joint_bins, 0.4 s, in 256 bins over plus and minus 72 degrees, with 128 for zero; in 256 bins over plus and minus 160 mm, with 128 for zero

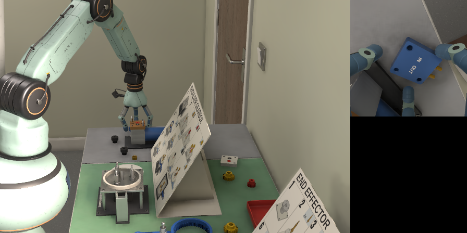R joints -34 44 96 -6 34 28, 428 304 30, 1 0 -100, 98 20 1, 76, tips 0 -45 147, 40 23 147, -40 23 147. Torso joints 302. Base. Camera -162 -1460 878, 36 84 -40, 92 -39 0

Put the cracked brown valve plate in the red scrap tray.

130 105 151 127 113 133 135 128 128 128 128 128 128 128 128 128 128 128 128 128
